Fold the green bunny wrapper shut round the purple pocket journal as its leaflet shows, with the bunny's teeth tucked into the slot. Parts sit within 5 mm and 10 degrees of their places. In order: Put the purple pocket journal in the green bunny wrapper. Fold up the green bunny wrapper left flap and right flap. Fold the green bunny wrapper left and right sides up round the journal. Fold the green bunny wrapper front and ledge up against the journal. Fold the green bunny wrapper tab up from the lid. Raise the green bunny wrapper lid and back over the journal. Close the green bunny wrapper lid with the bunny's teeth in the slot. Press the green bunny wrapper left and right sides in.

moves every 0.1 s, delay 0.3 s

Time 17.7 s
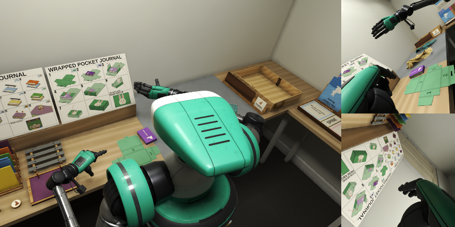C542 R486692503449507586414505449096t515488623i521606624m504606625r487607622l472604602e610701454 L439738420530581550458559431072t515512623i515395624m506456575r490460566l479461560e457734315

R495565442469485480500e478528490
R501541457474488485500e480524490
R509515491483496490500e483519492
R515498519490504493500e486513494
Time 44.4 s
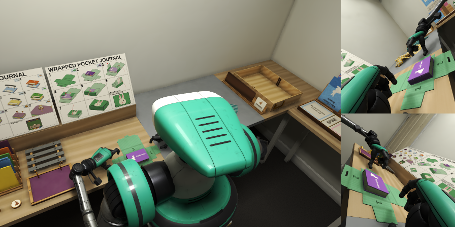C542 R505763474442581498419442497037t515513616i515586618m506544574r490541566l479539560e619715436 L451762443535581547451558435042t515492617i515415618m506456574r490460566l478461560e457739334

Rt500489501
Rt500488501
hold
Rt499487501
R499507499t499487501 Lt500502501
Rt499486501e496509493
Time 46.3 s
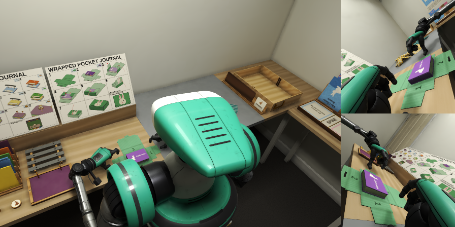C542 R504763474441581497419441497040t516510616i515586618m506544574r490541566l479539560e598739410 L451762443535581547451558435041t515491617i515415618m506456574r490460566l478461560e457739334

Lt499504499
L501501502
R499502500t497489500 L504501505
R498499499 L507502508t499503500
R498499500 L506502507
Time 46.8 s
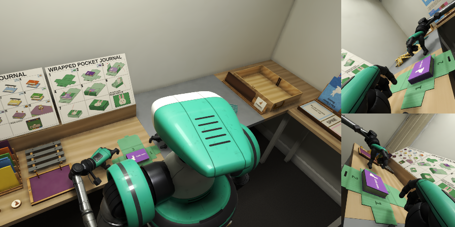C542 R504763474442581497419442497040t516510614i515586618m506544574r490541566l479539560e597739410 L451762443535581547451558435042t515492617i515415618m506456574r490460566l478461560e457739334

L503502503501500499500t500502501
hold
R500501501t500494500 L501502501
Lt501502501
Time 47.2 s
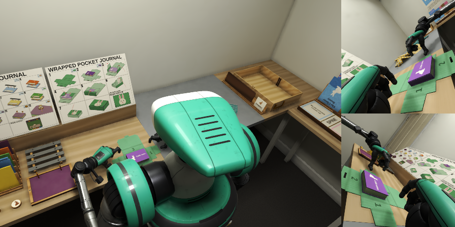C542 R504762473442581497419442497044t514505615i515586618m506544574r490541566l479539560e597739410 L453762445535581547451558435043t514493616i515415618m506456574r490460566l478461560e457740335

R499502501 L503502502t501501501
R498502500 L504503503
R495503498 L507503504
R492502497 L508502505t502501500
R493502497 L507501504
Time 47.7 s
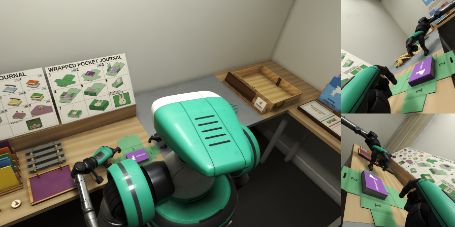C542 R504762473442581497419442497045t514505615i515586618m506544574r490541566l479539560e597739410 L453762445535581547451559436042t514492617i515415618m506456574r490460566l478461560e458740335

R495501499t503496500 L503500502
R497498500 L501497501
R497495499 L502493501t503501500
R497491499 L502489501
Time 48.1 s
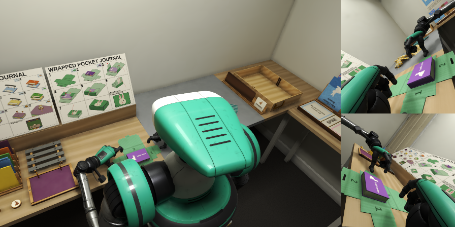C542 R502762472442582497419442497048t512502614i515586618m506544574r490541566l479539560e596739410 L456762447535581547451559436042t514492617i515415618m506456574r490460566l478461560e458740336

R497489498t502499500 L503489501500500500500t502499500
R495489498 L505490502t501498500
R494490497 L507491503
R492492497 L508493504
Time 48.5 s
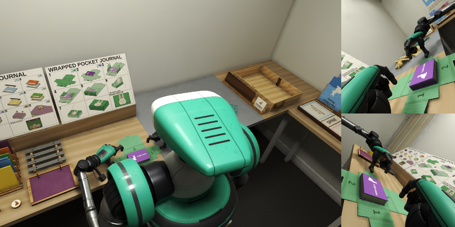C542 R501760472442581497419442496052t514498614i515586618m506544574r490541566l479539560e596739410 L456759447535581547451559436043t515494617i515415618m506456574r490460566l478461560e458740336

R490494496 L509494505
R488496495 L511496505
R487499494t502503501 L512500506
R486503494t502502501 L511504506
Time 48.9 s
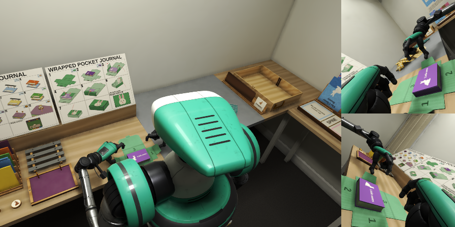C542 R499756471442581497419442496054t514495614i515586618m506544574r490541566l479539560e596739411 L458755448535581547451558435042t515492617i515415618m506456574r490460566l478461560e458740336

R485505494 L511507506
R487505495t501504501 L510507505
R491506495t500508502 L510507504t500502500
R493509496t500509502 L509509503t499502500
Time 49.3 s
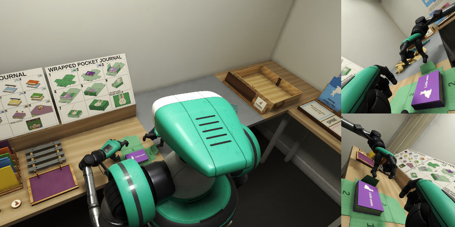C542 R494756468442582496418442496052t515498615i515586618m506544574r490541566l479539560e594740410 L463754451535581547451558435039t516489617i515415618m506456574r490460566l478461560e459740337

R495510498t499507502 L507511503t499501500
R496508499 L503509502
R498506499 L501506501t499500500
R500502500 L499503500
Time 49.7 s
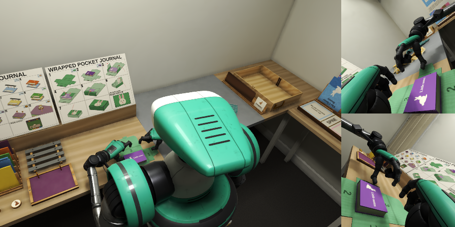C542 R490759466442581497419442497044t516506617i515586618m506544574r490541566l479539560e592741409 L467758452535581547451559436042t516492617i515415618m506456574r490460566l478461560e462741338

R502500501 L498501500t499500500
R500500506 L496500504
R497500510 L494500509
R494500512 L494500512
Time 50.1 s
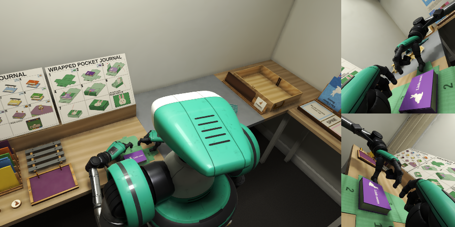C542 R490761466442581497419441497042t515508617i515586618m506544574r490541566l479539560e591741409 L467760453535581547451559435041t515491617i515415618m506456574r490460566l478461560e462741338

R494500512 L494500512
R494499511 L495500512t500501500
R495499511 L495499512
R495500512 L494499512t500502500
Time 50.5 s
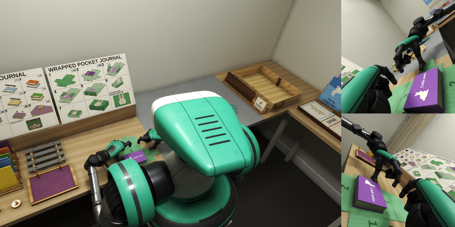C542 R488761470442581497419442497042t515508617i515586618m506544574r490541566l479539560e588740413 L464760456535581547451559436041t515491617i515415618m506456574r490460566l478461560e460741343

R495499512 L494499511t500501500
R501494510 L492493505
R509489507 L489488498
R513493506e504499500 L487493493
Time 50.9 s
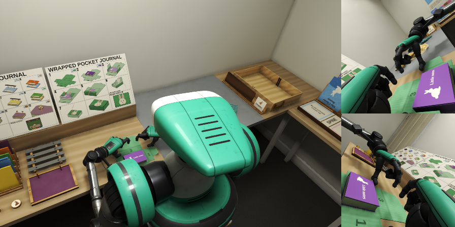C542 R486761475442581497419441497042t515508617i515586618m506544574r490541566l479539560e585740417 L462760462536581547451559436042t515492617i515415618m506456574r490460566l478461560e458740348

R513501505 L488502493
R509508504 L491508495
R505511502 L494510498
R502507501 L497507499
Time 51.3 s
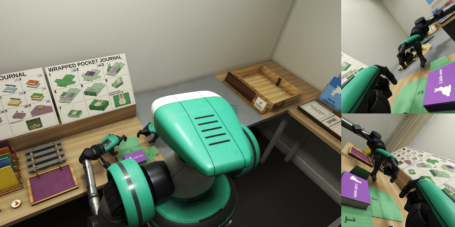C542 R489758479441581497419441497042t515508617i515586618m506544574r490541566l479539560e586739418 L457757461535581547451559436042t515492617i515415618m506456574r490460566l478461560e456739348

R501502500
hold
L501500500
hold
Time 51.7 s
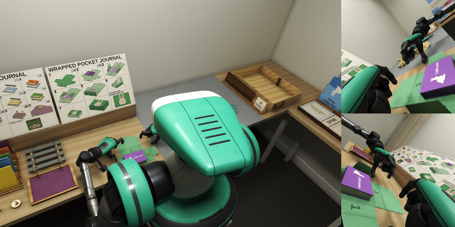C542 R491762480441581497419441497042t515508617i515586618m506544574r490541566l479539560e587739418 L455761460536581547451559436042t515492617i515415618m506456574r490460566l478461560e455739347

hold
hold
L501499499
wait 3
R510498501500501500500 L494500494500501500500
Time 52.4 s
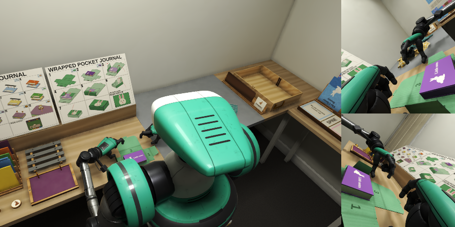C542 R491762480442581497419441497042t515508617i515586618m506544574r490541566l479539560e587739418 L455761459535581547451559436042t515492617i515415618m506456574r490460566l478461560e456739347

R519496501500502500500 L490499487500502500500
R523496490500502500500 L497499479
R522497478500502500500 L507500474e509503477
R515498475 L512501477
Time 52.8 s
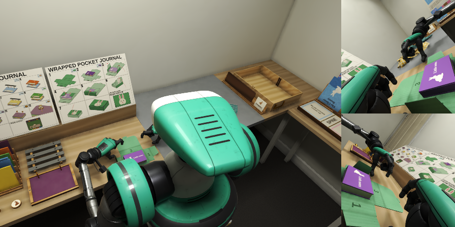C542 R495761480442581498419442498042t515508617i515586618m506544574r490541566l479539560e589739416 L453761457536581547450559436042t515492617i515415618m506456574r490460566l478461560e455739345

R507499479 L512501485
R499500488 L509503494
R494501495 L506505500
R493500497 L505503503500501500500
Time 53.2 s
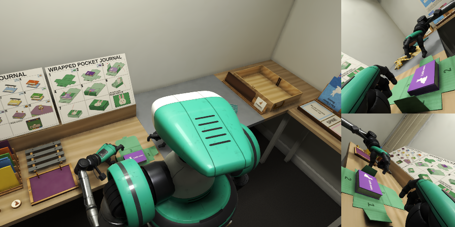C542 R502760471442581499419442499042t515508617i515586618m506544574r490541566l479539560e597739407 L457761448536581547450559436042t515492617i515415618m506456574r490460566l478461560e459740337

R495500498 L506502503
R495499498 Lt501500501
R495500498 L502501501
R496500498
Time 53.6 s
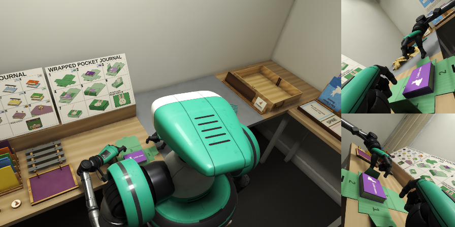C542 R500760469442581499419442499042t515508617i515586618m506544574r490541566l479539560e597740406 L460762448536581546449559437041t514491616i515415618m506456574r490460566l478461560e460740337

R497499499t502501500 Lt502501501
R497497499
R496495498t503502499 Lt503501501
R494493497
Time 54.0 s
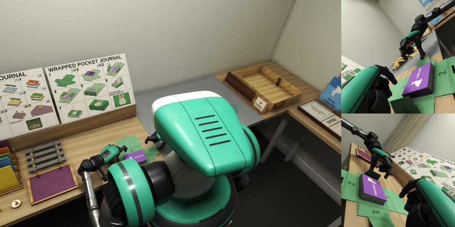C542 R499760469442581499419442499043t513507618i515586618m506544574r490541566l479539560e596740406 L460762448536581546449558437041t514492617i515415618m506456574r490460566l478461560e460740337

R492492497t503502499
R491493497t503502500
R491495496t503501500
R490497495 Lt503501500
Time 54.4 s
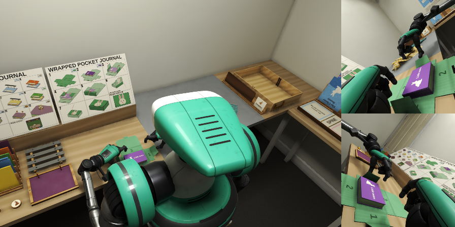C542 R497756468442581499419442499042t514508617i515586618m506544574r490541566l479539560e596740407 L460762448536581546449558437042t514492617i515415618m506456574r490460566l478461560e460740337

R489499495t502499501
R489501496
R490503496t500499501
R490505496 Lt503501501
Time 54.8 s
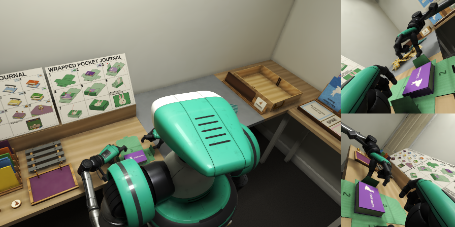C542 R493755466442581499419442499040t517509617i515586618m506544574r490541566l479539560e594740407 L460762448536581546449558437041t515491617i515415618m506456574r490460566l478461560e460740337

R491508496 Lt503502501
R492510497t499500500 L500502500
R494510497 L499502500
R497508499 L498502499
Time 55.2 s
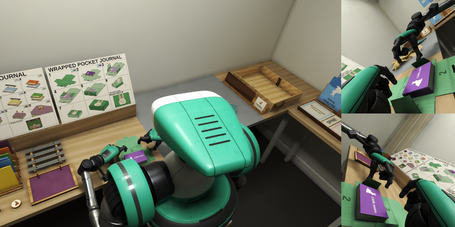C542 R489757464442581499419442499041t517508618i515586618m506544574r490541566l479539560e592741406 L460762448536581546449558437041t515491617i515415618m506456574r490460566l478461560e460740337

R499506500t499499500 L498502499
Lt502504500
R503499501t499499500
R507492503t499499500 Lt501505500
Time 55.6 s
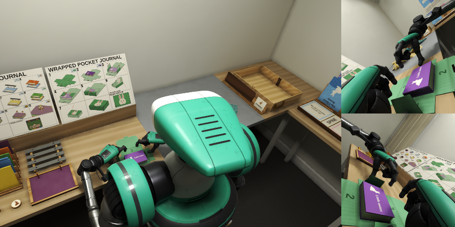C542 R487761463442581499419442499041t516509617i515586618m506544574r490541566l479539560e591741406 L459762448536581546449559437039t516490618i515415618m506456574r490460566l478461560e459740337

R511488505 Lt501506500
R513494506 Lt500506500
R513503505
R509508504t500501500 Lt500506500
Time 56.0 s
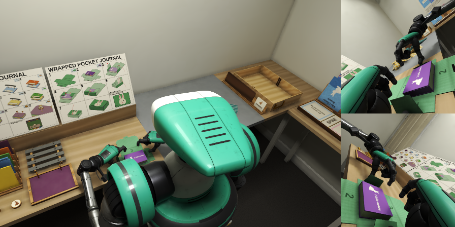C542 R490758465442581499419442499042t515508617i515586618m506544574r490541566l479539560e593741406 L459762448536581546449559437040t517490617i515415618m506456574r490460566l478461560e459740337

R505510502
R502507501 Lt499506500
Lt499506500
hold
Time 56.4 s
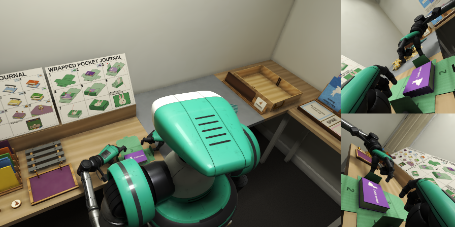C542 R494761466442581499419442499041t515508618i515586618m506544574r490541566l479539560e594740406 L459762448536581546449559437041t516491617i515415618m506456574r490460566l478461560e459740337

Lt499507500
Lt499507500
R499500500
R498502498 L500502501t499507500
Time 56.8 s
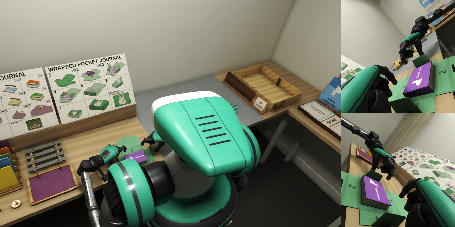C542 R494762467442581499419442499041t515509617i515586618m506544574r490541566l479539560e594740406 L459762448536581546449559437041t516491617i515415618m506456574r490460566l478461560e459740337

R497505497500501500500 L502502502500501500500t498506500
R496504497 L504502502
R496501498 L504502503t498504500
R495500501t501498500e494502500 L502502506t499502500
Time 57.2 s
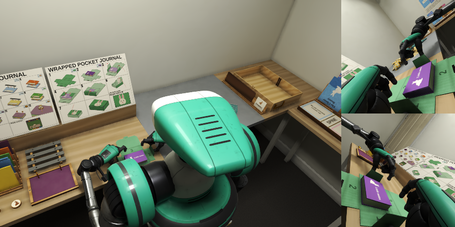C542 R494762466442581499419442500041t515509617i515586618m506544574r490541566l479539560e594740405 L460761448536581546449559437043t515493617i515415618m506456574r490460566l478461560e459740337

R495500506 L499502509t500501500
R494500512 L496502512t500499500
R493501515 L494502516t500498500
R492501517t501500500 L494501518
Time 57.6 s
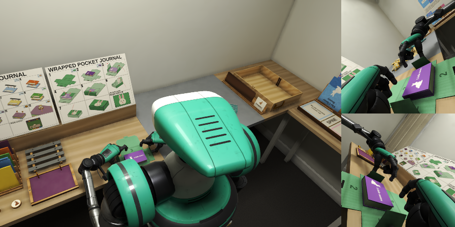C542 R492762466442581499419442500042t515508617i515586618m506544574r490541566l479539560e592741406 L460761450536581546449558437045t514495616i515415618m506456574r490460566l478461560e459740339

R492501517 L494501518
R492501516 L494501517t501500500
R493501514 L494501516
R494501510 L496500512t502500500
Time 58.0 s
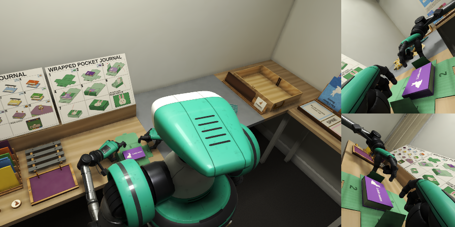C542 R489762473442581499419442500042t515508617i515586618m506544574r490541566l479539560e588741412 L457761457537581546449558437044t513494616i515415618m506456574r490460566l478461560e456740346

R496501507 L498500508
L499501505
R498501501t500500501
hold
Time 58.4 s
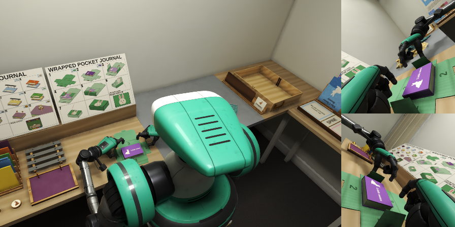C542 R487762478442581499419442500042t516508617i515586618m506544574r490541566l479539560e585740416 L455761461537581546449558437044t514495616i515415618m506456574r490460566l478461560e455739351

R499501500
Rt499501500 Lt501499500
hold
hold
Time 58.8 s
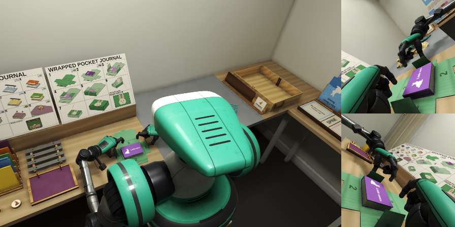C542 R487762478442581499419442500042t516508618i515586618m506544574r490541566l479539560e585740416 L454761462536581546449558437044t515494616i515415618m506456574r490460566l478461560e455739351

R499502499500501501500 L502501501500501499500
R499502498500502500500 L502502501
R499502498
R499501499
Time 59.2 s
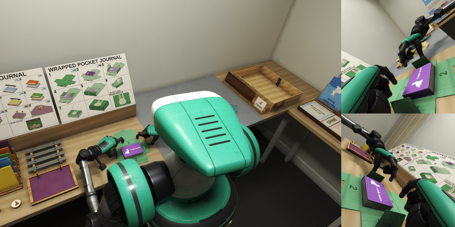C542 R487762478442581500419442500042t514508617i515586618m506544574r490541566l479539560e585740416 L454761462537581545448558437044t515494616i515415618m506456574r490460566l478461560e454739351

R499499499t503500500
R498497499500501501500
R498495500500504501500
R498492500500507501500
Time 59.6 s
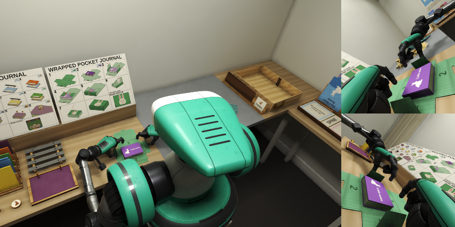C542 R487762478442582501418442501042t513508617i515586618m506544574r490541566l479539560e585740415 L455762462537581545448558437044t515494616i515415618m506456574r490460566l478461560e454739351

R497490499500509503500 L501502501
R495490499500510505500t503502499
R494492498500510506500e501502485 L500502501
R493495497501510507500e506501487
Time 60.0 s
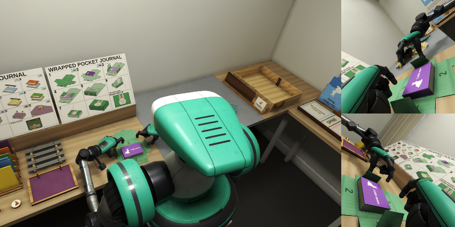C542 R486759478441581506420441508043t514507618i515586618m506544574r490541566l479539560e586741412 L454762462537581545448558437044t515494616i515415618m506456574r490460566l478461560e454739351

R492498496502509508500e507501488 L501502501
R491501496502509508500t504500501e505501488
R492507499500510502500e501501490
R494513501498510496500t501495502e498501494 Lt502500500
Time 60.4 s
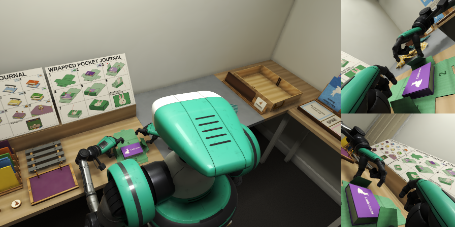C542 R484756478436575516427434517039t515511616i515586618m506544574r490541566l479539560e588742407 L454762462537581545448558438043t514494616i515415618m506456574r490460566l478461560e454738351

R496516502497509494500t498491502e497501497 L502502502
R497512503497507495500t498493501e496501498 L503501502
R498509502498504495500t498496500e497500500
R498507500498502496500e498500502 L502500501
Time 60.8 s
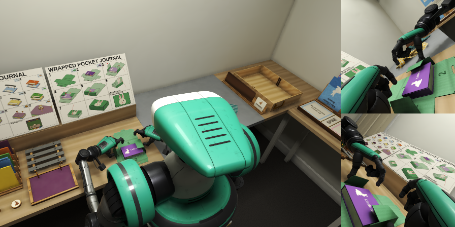C542 R482760478441577523428436528041t517509617i515586618m506544574r490541566l479539560e588742404 L454762462537581545448559438043t515493616i515415618m506456574r490460566l478461560e454739351

R498504499499501497500t499499500e499500502 L502498501
Rt500499500e499500501 L502497501
L501495502500497500500
Rt500499501 L501493502501493500500
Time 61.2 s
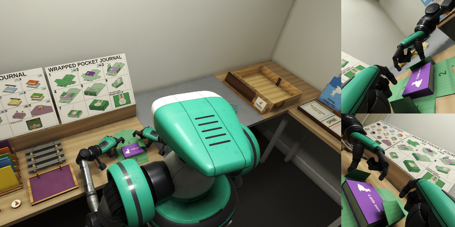C542 R481762478447581524426442533043t515507617i515586618m506544574r490541566l479539560e587742405 L455761462537581545448559438044t515494616i515415618m506456574r490460566l478461560e454739352

Rt500500501 L502490502502491498500
R501502500 L503490503503490497500
R505501502500500502500 L504492503505490497500e510504488
R509499503501499503500 L505495503506491496500e508503485
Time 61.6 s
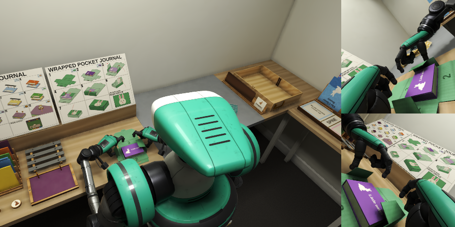C542 R481762478447582524425442533043t514507617i515586618m506544574r490541566l479539560e587742405 L455758463534580549454560434044t515495616i515415618m506456574r490460566l478461560e457740349

R510494502502498505500t502499500 L507497503507491495500e512503487
R506487499503496508500 L508498502508491496500t501499500e513503487
R499486496504496509500t502501500 L505499502505491498500e508502488
R494489495504497509500 L503501501502493499500e503501490
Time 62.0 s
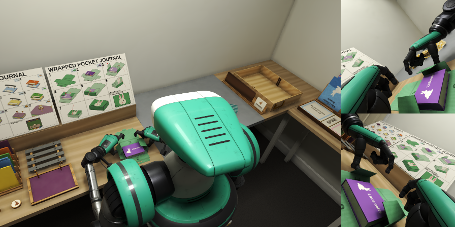C542 R484761479444579524427439531043t514507618i515586618m506544574r490541566l479539560e592741407 L457756464530574560467567434044t515494616i515415618m506456574r490460566l478461560e461741344

R491493494503498508500 L504502501503495498500e504501493
R490497494502500507500t506503499 L506503502505497497500e506501495
R490500494501500505500t509504499 L507504503e503500498
R490501496t511504499 L506505503t504504501e500500499
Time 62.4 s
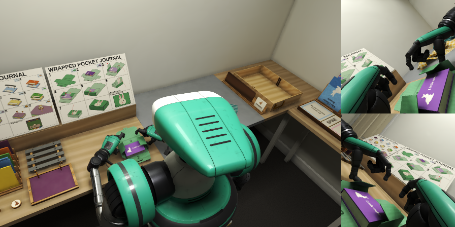C542 R483756478434570526434429524044t509506618i515586618m506544574r490541566l479539560e598738411 L458754465525570567475572435041t513492615i515415618m506456574r490460566l478461560e463741339

R493500498t509503499 L503505502501500499500t503507501e499500500
L501503501
Rt505502499
Lt501506500
